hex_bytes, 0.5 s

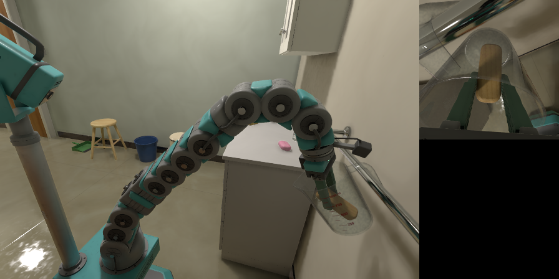R 314 314 383, 44 90 -1, -65 31 -70, 35. Camera 439, 1 39 92, 100 -3 0

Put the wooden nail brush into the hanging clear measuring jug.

80F8028488037EE7FAFE5
